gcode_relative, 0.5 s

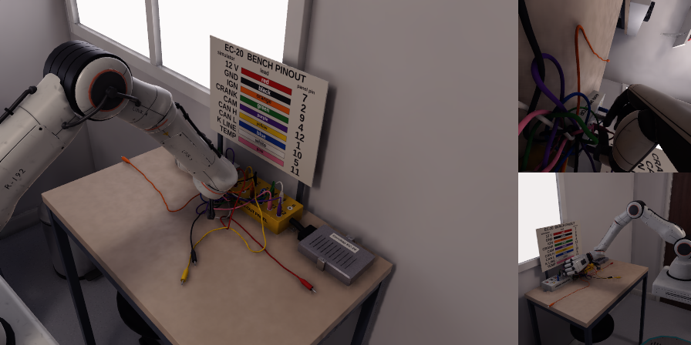R 809 204 79, 88 27 -40, -29 96 1, 3, tips 25 49 154, 26 83 156, 9 62 100, -14 59 90, -31 56 81. Base. Camera 57 -570 778, 65 51 -57, 65 -76 6

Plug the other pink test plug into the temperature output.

G91 G1 X0.7 Y0.0 Z4.8 A-2.3 B4.9 C0.0 S2.3
M100 (thumb) 0.0 2.7 -0.2
M100 (index) -0.2 0.1 0.5
M100 (middle) 0.2 -0.2 2.8
M100 (ring) 0.0 -0.6 2.4
M100 (little) 1.3 -1.2 2.0
